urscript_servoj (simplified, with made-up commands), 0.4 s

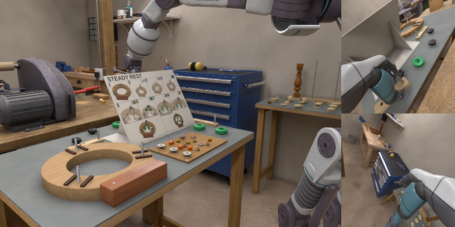R joints 113 22 -60 113 67 -115 78, 600 54 573, 0 0 -100, 100 0 0, 119, tips 21 -14 152, 30 130 154, 6 130 155. L joints -51 126 0 62 148 -79 170, 470 774 71, 2 0 -100, 94 34 2, 28, tips 21 -31 153, 33 -82 154, 8 -75 155. Torso joints 517. Base. Camera -887 663 373, 97 -5 -24, -5 -100 0
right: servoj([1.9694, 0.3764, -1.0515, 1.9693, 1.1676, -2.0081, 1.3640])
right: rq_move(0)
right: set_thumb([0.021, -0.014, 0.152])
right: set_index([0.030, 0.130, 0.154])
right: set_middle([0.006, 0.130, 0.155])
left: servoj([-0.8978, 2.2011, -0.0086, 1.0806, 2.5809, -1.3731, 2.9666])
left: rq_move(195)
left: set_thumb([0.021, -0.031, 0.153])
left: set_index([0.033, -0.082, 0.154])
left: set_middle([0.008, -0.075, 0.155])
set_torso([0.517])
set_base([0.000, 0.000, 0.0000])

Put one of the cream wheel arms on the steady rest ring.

right: servoj([1.9652, 0.3764, -1.0501, 1.9698, 1.1646, -2.0089, 1.3626])
left: servoj([-0.6142, 2.2107, -0.1710, 1.2552, 2.3986, -1.3775, 2.8570])
left: rq_move(227)
left: set_thumb([0.024, -0.053, 0.147])
left: set_index([0.032, -0.073, 0.152])
left: set_middle([0.008, -0.062, 0.149])
set_base([0.000, 0.000, 0.0002])
